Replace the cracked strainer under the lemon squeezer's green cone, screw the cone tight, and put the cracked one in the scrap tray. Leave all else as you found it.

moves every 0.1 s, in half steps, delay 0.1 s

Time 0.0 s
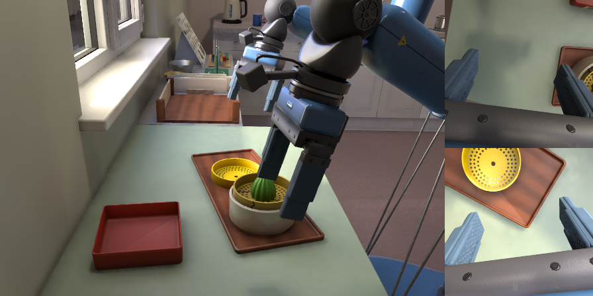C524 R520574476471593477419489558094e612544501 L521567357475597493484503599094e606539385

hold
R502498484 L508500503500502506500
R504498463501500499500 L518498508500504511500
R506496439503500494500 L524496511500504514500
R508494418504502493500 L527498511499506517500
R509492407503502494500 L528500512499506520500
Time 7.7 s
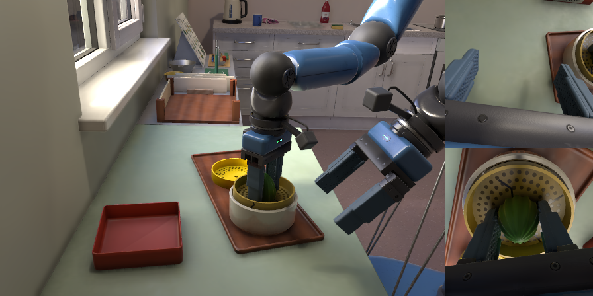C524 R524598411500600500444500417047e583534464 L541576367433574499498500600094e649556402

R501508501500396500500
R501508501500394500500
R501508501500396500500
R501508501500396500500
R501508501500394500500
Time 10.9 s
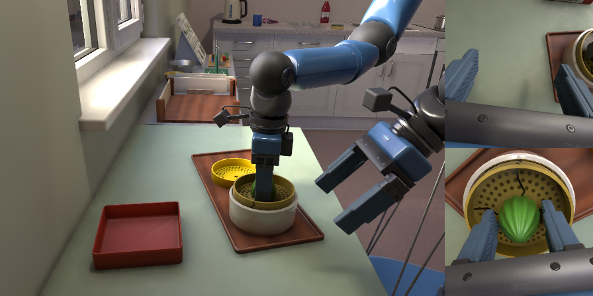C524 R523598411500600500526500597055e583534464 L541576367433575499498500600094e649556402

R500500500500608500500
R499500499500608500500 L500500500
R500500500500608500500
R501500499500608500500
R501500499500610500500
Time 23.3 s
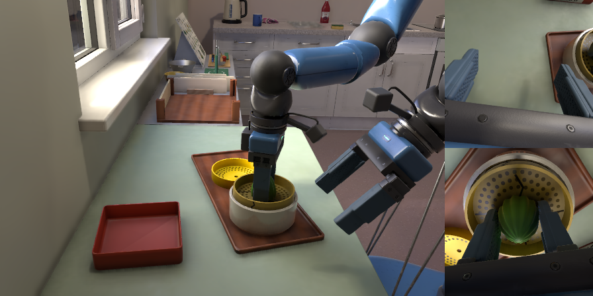C524 R524598411500600500480500402047e583534464 L541576367433574499498500600094e649556402

R501508501500392500500
R501508501500392500500
R501508501500392500500
R501508501500394500500
R501508501500394500500
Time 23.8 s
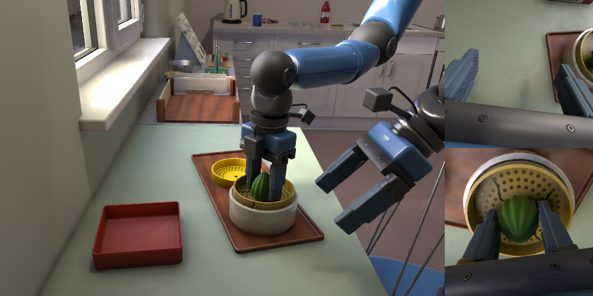C524 R524597411500600500573500432047e584535464 L541576367433574499498500600094e649556402

R501508501500392500500
R501508501500392500500
R501508501500394500500
R501508501500394500500
R501508501501392499500
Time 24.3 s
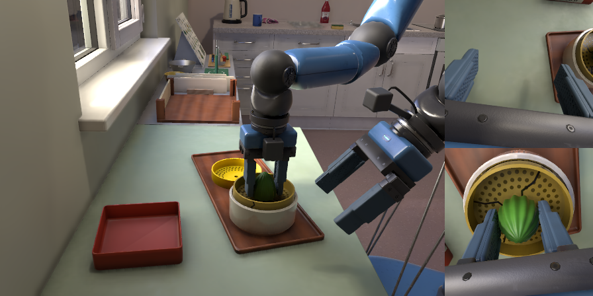C524 R524597411500600500597500526047e584535464 L541576367433574499498500600094e649556402

R501508501501392499500
R501508501500392500500
R501508501500392500500
R501508501501394499500
R501506501500394500500
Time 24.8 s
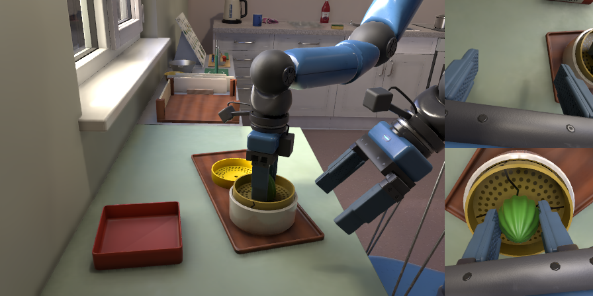C524 R524597411500600500529500596047e584535464 L541576367433574499498500600094e649556402

R501504501500392500500
R500502500500400500500
R501496499500438500500
R501492501500478500500
R500492500
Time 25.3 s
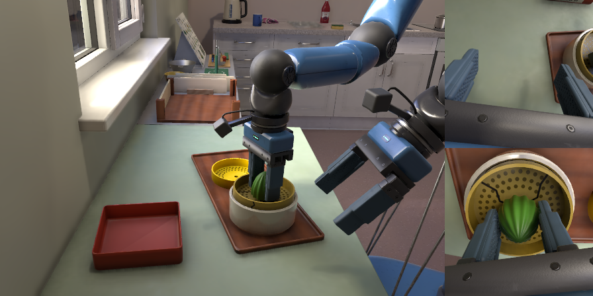C524 R524597411500600500453500588047e584535464 L541576367433575499498500600094e649556402

R500496500
hold
hold
R500486500 L497502520501504501460
R500470503500502503500 L490504542501510501460
R502452520497508508500 L485506566500516500460
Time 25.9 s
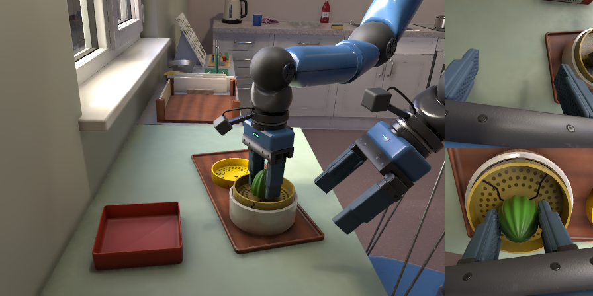C524 R524595411500600500453500588047e584535464 L541576368433574500500500600094e649556402

R507444543494514511500 L483510584500522500460
R512454568492518515500 L480510593500524500460
R514470585492520518500 L477508596500524500461
R517482594492522518500 L479508597500524500500
R517484594491522517500 L480510596500524500500
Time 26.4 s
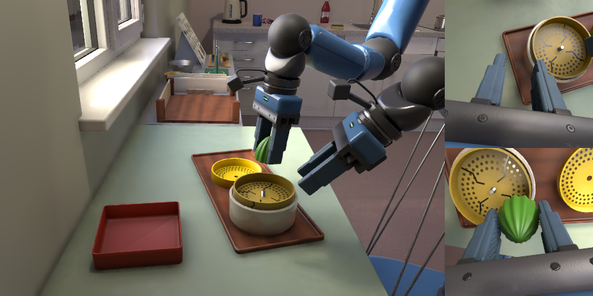C524 R526583425487599495465501594047e594546476 L536579391434574513519500598027e650556399

R515486595492520518500 L479512594501524501500
R515486595494520517500 L480514593503524500500
R518484595494522517500 L482518589501524499500
R515484595492522518500 L483524579500522500500
R515484595492520518500 L488528552501516501500
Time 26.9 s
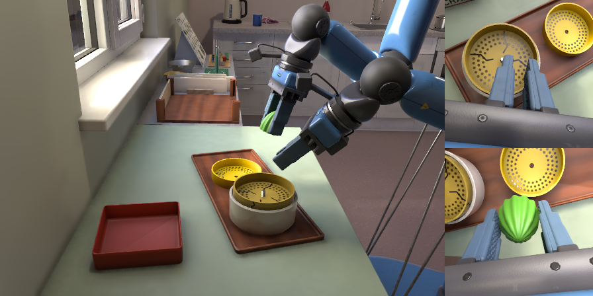C524 R531579451469595491484504599047e612555494 L530583417439575527541500591017e643557396

R517484594492520518500 L495528530501512501500
R517482594492520518500 L498516513
R517482594492520518500 L501504501500502500500
R516484592492520518500
R514486585494520517500
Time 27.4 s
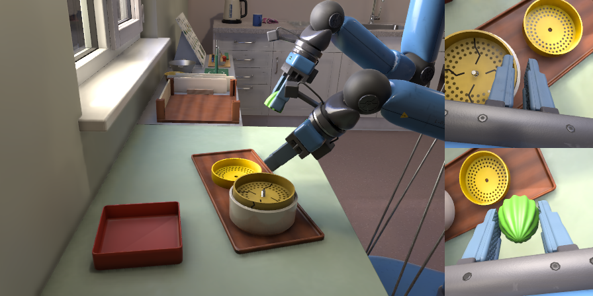C524 R535574478452587491502511599047e632557505 L528588425442574533549500587017e641557396

R511488567495516513500
R509492544497510508500
R505496523498506504500 L499500499
R500498506
hold
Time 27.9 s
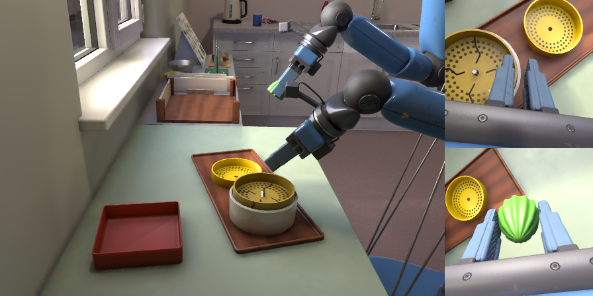C524 R538571494442581494513517598047e645556505 L528588425442574533549500587017e641557396

hold
L499512501
L500524503
L501526501
L500520500
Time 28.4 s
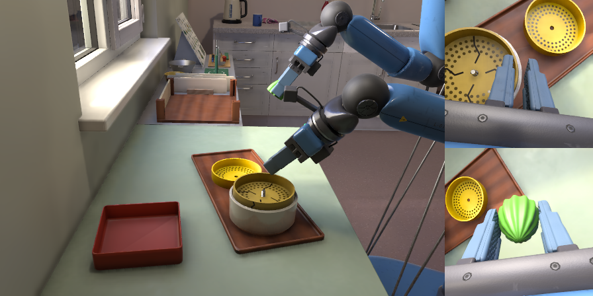C524 R538571494442581494513517598047e645556505 L528590425442574533549500587017e641557396

L500512500
hold
hold
L501498499500500500484
hold
hold
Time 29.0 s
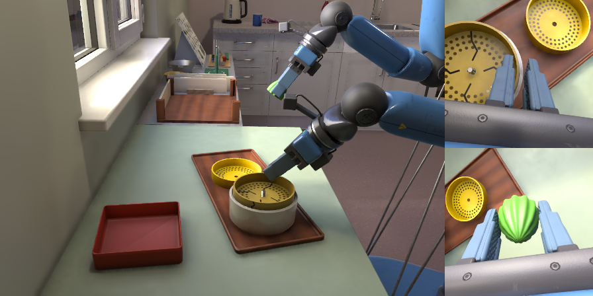C524 R538571494442581494513517598047e645556505 L528594425442574533549500587017e642557396

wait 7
L499498501
hold
L499498501
hold
hold
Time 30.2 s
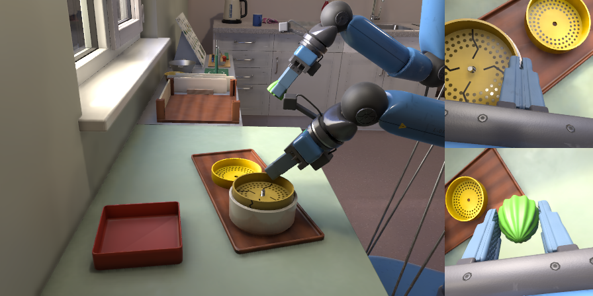C524 R538571494442581494513517598047e645556505 L528594425442574533549500587002e641557396

L499486501
L497472500
L483456494
L464450485500504500500
L437464474
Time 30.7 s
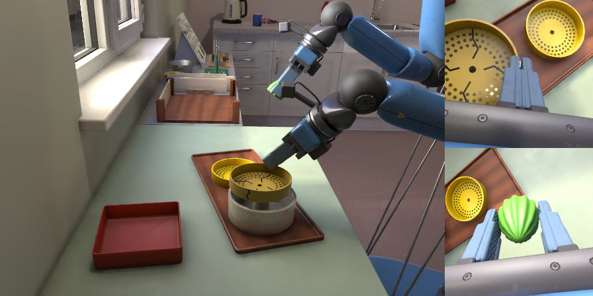C524 R538571494442581494513517598047e645556505 L526587424442574533549500587002e639557396

L418484465500504500500
L408496460500504500500
L408500460500504500500
L409502462501504501500
L408502460501504501500
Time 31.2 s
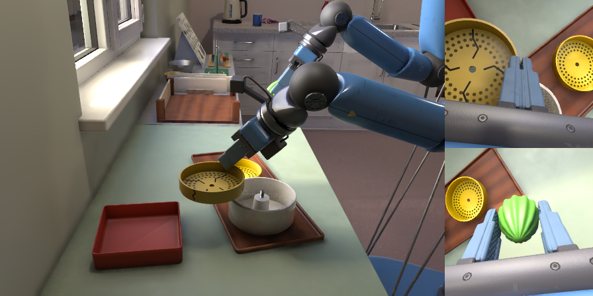C524 R538571494442581494513517598047e645556505 L502584415444574537553499585002e616555396

L409506459500504500500
L412510462500504500500
L419526466500504500500
L432540471
L458544482499502501500
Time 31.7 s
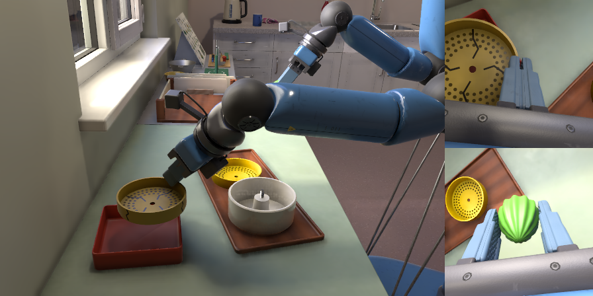C524 R538571494442581494513517598047e645556505 L478589405446574540557497582002e591544391

L485540492
L497524497
L501508501500500500500
L501500501
hold
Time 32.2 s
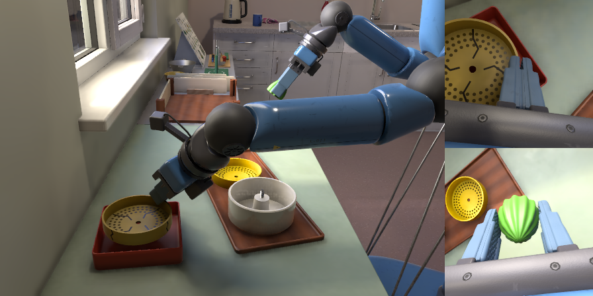C524 R538571494442581494513517598047e645556505 L474595403446574540558498582002e584539389

L500502500
L498516504
L495528510
L496534507
L499536501
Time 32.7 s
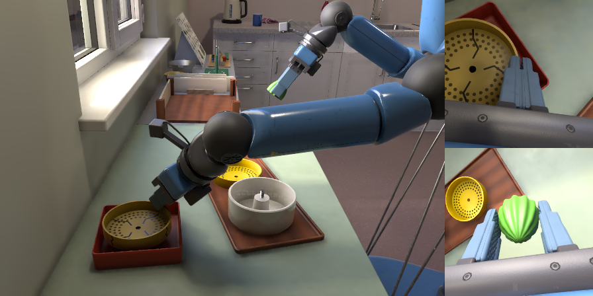C524 R538571493442581494513517598047e645556505 L473599404446574541558497581002e582538389

L503528500
L500516500500500500510
L500508500500500500509
hold
hold
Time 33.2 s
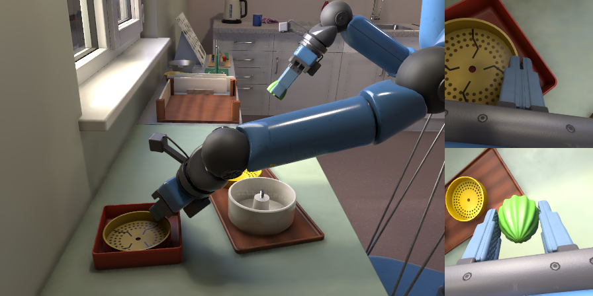C524 R538571494442581494513517598047e645556505 L473605404446574541558498581002e579535389

hold
hold
hold
hold
L501478501
L504458504
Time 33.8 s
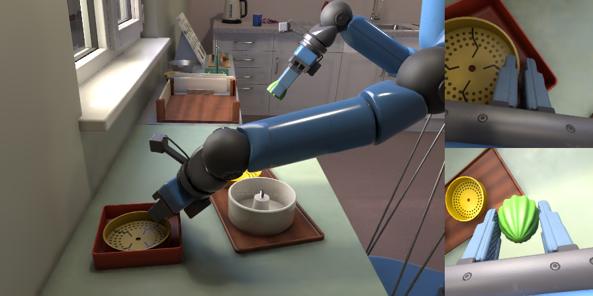C524 R538571494442581494513517598047e645556505 L473605404446574541558497581011e579536389

L520450525499502501500
L539454551499504501506
L553472568500504500500
L558488577500504500500
L560498581500504500500
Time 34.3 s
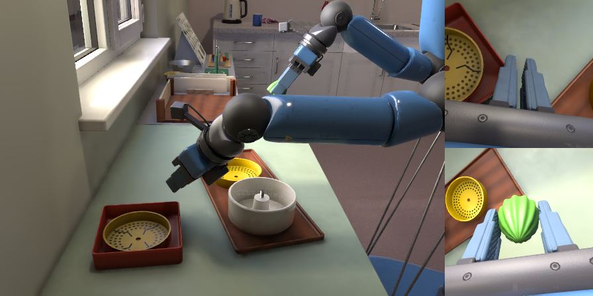C524 R538571494442581494513517598047e645556505 L482595416447574541560498580011e592544394

L560500581500504500500
L560500578500504500500
L561498577500504500500
L560498578500506500500
L560500578
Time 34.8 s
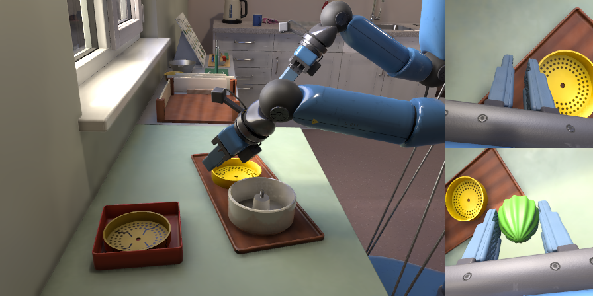C524 R538571494442581494513517598047e645556505 L499594438448574542563499578017e607552400

L560500578500504500500
L560500578500504500500
L557504575500504500500
L553510568500504500500
L538520546500504500500
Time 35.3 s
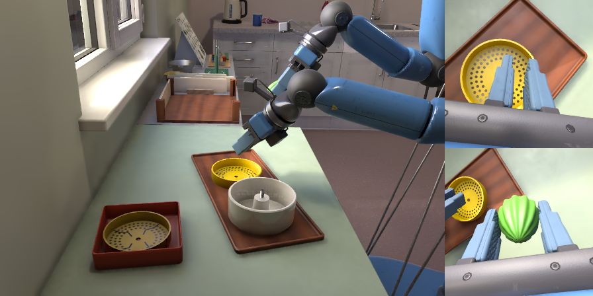C524 R538571494442581494513517598047e645556505 L515595459450574544565500576017e619555403

L520524528
L508516512
L503506503
hold
hold
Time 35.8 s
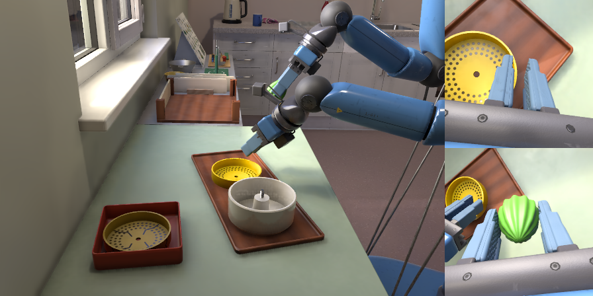C524 R538571494442581494513517598047e645556505 L520599465450574545566500575017e621555404

hold
hold
hold
L501500499
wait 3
L500514500
L500528500
L500528500
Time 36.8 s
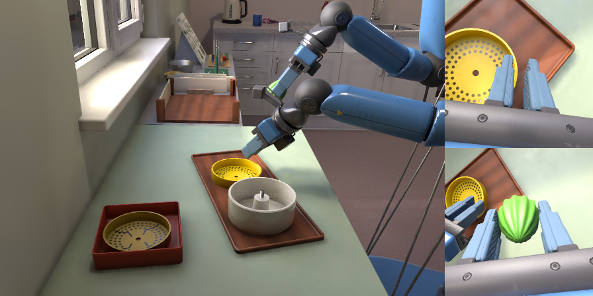C524 R538571494442581494513517598047e645556505 L520601464450574545566500575017e621555404

L500522500
L500512500
hold
L500500500
L500500500500500500483
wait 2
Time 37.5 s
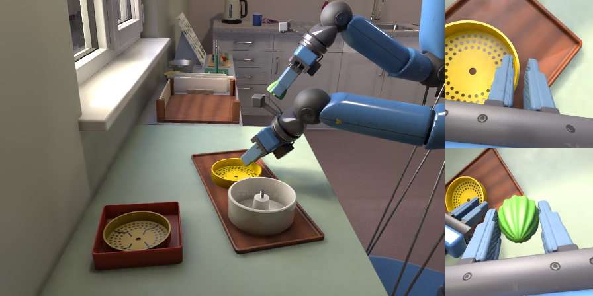C524 R538571494442581494513517598047e645556505 L520605464450574545566500575017e621555404

hold
hold
hold
hold
hold
L500484500
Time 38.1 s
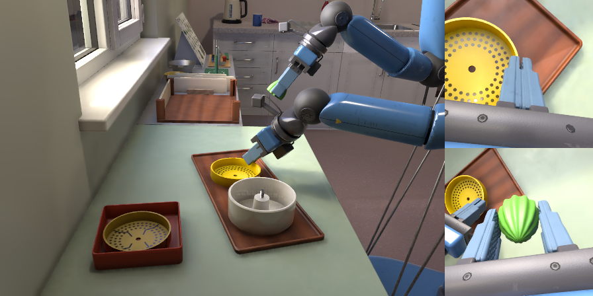C524 R538571494442581494513517598047e645556505 L520605464450574545566499575002e621555404

L500466500
L501440499
L503422494
L507426472500496500500
L512442445501490499500
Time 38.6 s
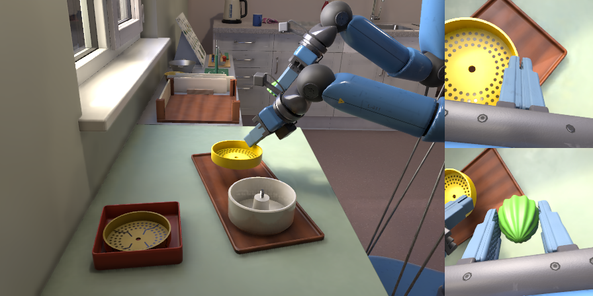C524 R538571494442581494513517598047e645556505 L520591463450574544566500575002e622555404

L515466423503486500500
L518488409503486500500
L520498402501486499500
L520500404501486499500
L518506414501488499500
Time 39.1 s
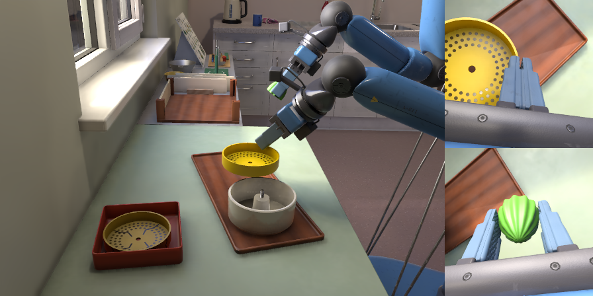C524 R538571493442581494513517598047e645556505 L525585440446574540556497583002e632557398

L515510425500488500500
L509512448500492500500
L505516470500494500500
L502512487
L502504496
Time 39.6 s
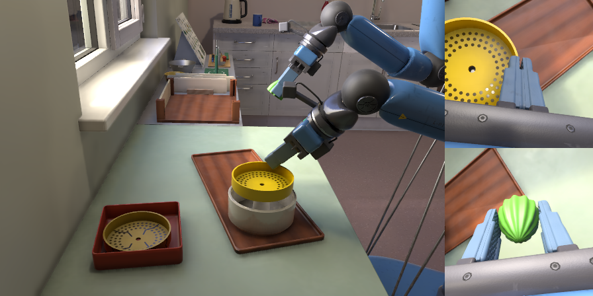C524 R538571494442581494513517598047e645556505 L528588425443574536549496587002e640557396

hold
hold
L501504501
L501508501
L501512501
L501514501
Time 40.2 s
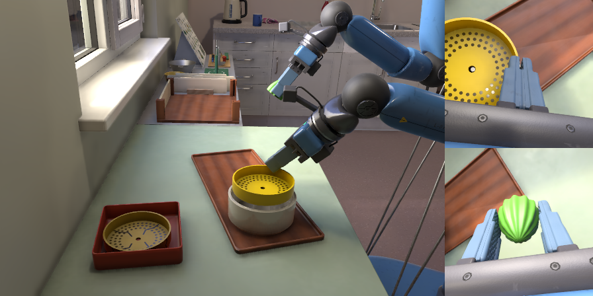C524 R538571494442581494513517598047e645556505 L528590425443574535549496587002e641557396

L500516500
L500518500
L500510500
hold
hold
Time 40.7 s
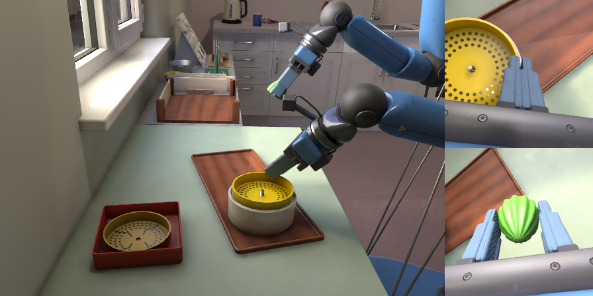C524 R538571494442581494513517598047e645556505 L528594425443574536549496587002e641557396

L500500500500500500512
hold
hold
hold
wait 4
R496502481502496496500 L500478497500498500500
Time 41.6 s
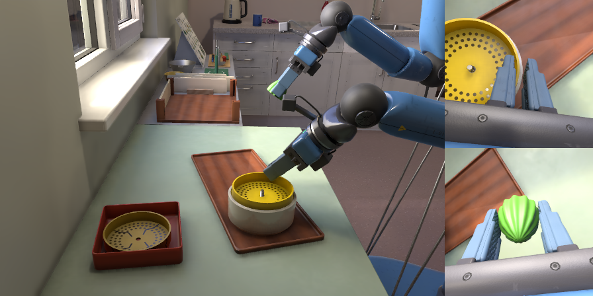C524 R538571494442581494513517598047e645556505 L528594425443574536549496587014e641557396

R493508457504490493500 L502458490500496500500
R488512435506486489500 L508452462500488500500
R484514416506482483500 L515456431499478499540
R484514408508480482500 L518466411497476500540
R485516405508478482500 L520478402499476501540
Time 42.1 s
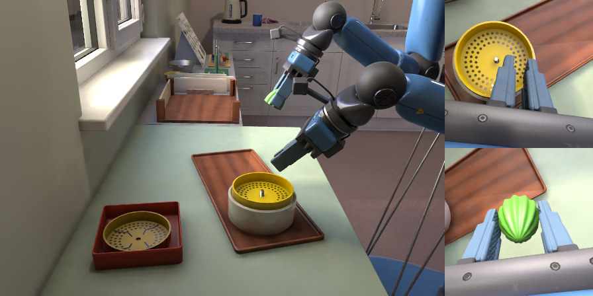C524 R535574477452587492503511599047e634557505 L530583414439574528538497592014e643557396

R483516406508478482500 L522486400499474501540
R484514408508480482500 L522488400497474500540
R484514408508480482500 L522488400497474500540
R484514408508480482500 L522490400497474500540
R484514408508478482500 L521490403497476500540
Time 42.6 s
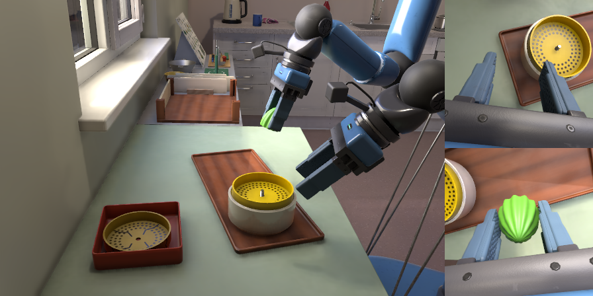C524 R530579451470595492484503599047e613555495 L536579387434574512515498599054e650556399

R483514409508478482500 L521490409497478500500
R483514409508480482500 L516492427497482500500
R483514409506480483500 L510494449497486500500
R483516409506480483500 L505496476
R484520413508480485500 L502498493
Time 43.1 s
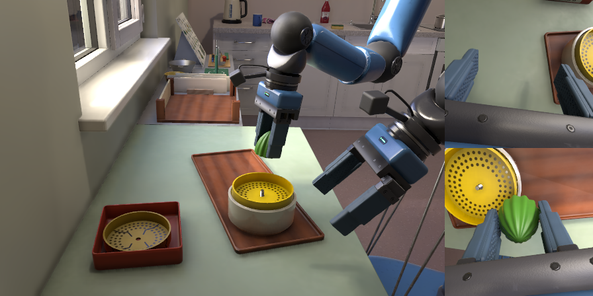C524 R525584425488599495465500594047e595547478 L541577367433574499498500600094e649556402

R489530430506482486500
R492538450505486487500
R495536474503492492500
R499528493500496497500
hold
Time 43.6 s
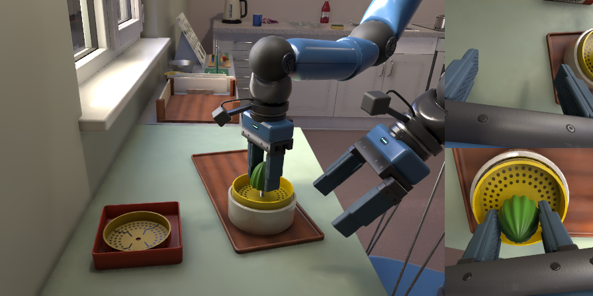C524 R523593411500600500453500588047e583534464 L541577367433574499498500600094e649556402

R501504504
hold
hold
hold
R500500500
R500502500
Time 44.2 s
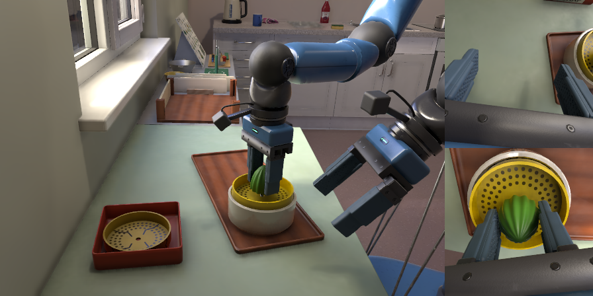C524 R523594411500600500453500588047e583534464 L541577367433574499498500600094e649556402

R500506500
R500510500
R500510500
R500510500
R500510500
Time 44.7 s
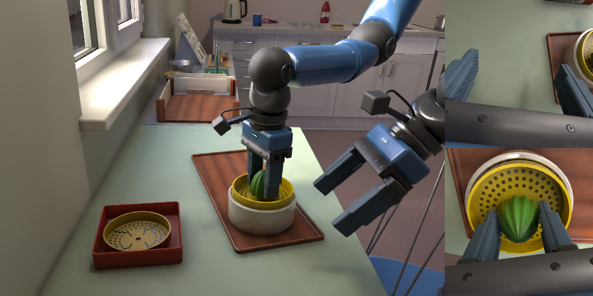C524 R523596411500600500453500588047e583534464 L541577367433574499498500600094e649556402

R500506500
hold
hold
R501506501500516500500
R501508501500536500500
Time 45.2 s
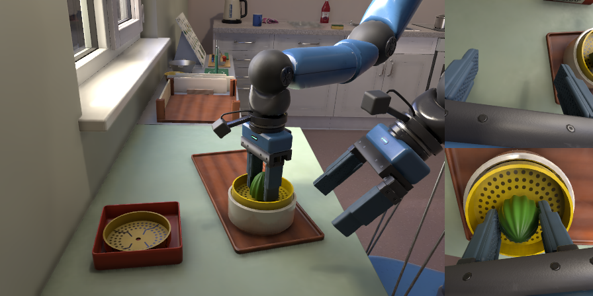C524 R523597411500600500454500589047e583534464 L541577367433574499498500600094e649556402

R501508501500566500500
R501508501500592500500
R501508501500604500500
R501508501500608500500
R501508501500608500500
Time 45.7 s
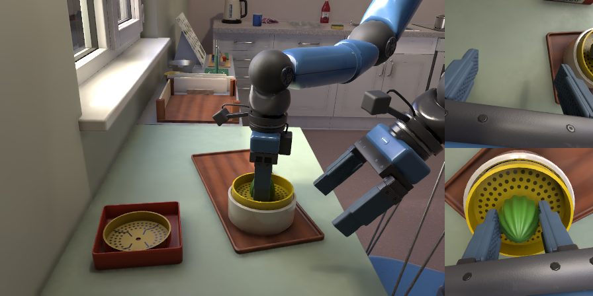C524 R523597411500600500528500596047e583534464 L541577367433574499498500600094e649556402

R501510501500608500500
R501510501500608500500
R501510501500606500500
R501508501500606500500
R501508501500608500500
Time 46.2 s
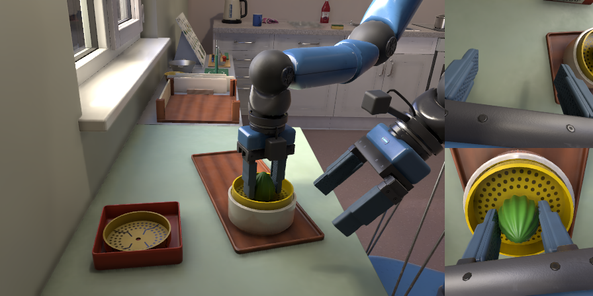C524 R523597411500600500596500527047e583534464 L541577367433574499498500600094e649556402

R501508501500608500500
R501508501500608500500
R501508501500608500500
R501510501500608500500
R501510501500606500500
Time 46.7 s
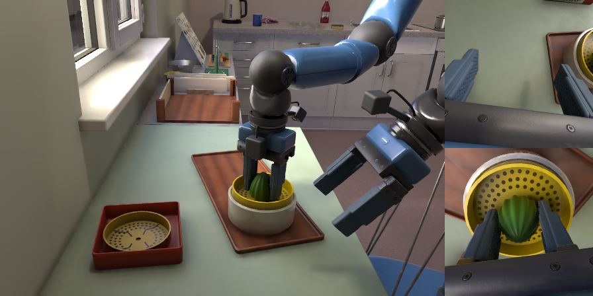C524 R523597411500600500573500432047e583534464 L541577367433574499498500600094e649556402

R501510501500608500500
R501508501500608500500
R501508501500608500500
R501508501500608500500
R501508501500606500500
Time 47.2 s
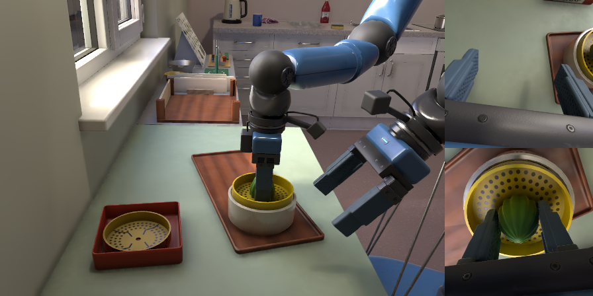C524 R523598411500600500480500402047e583534464 L541577367433574499498500600094e649556402

R501508501500606500500
R501510501500608500500
R501510501500608500500
R501508501500608500500
R501508501500608500500
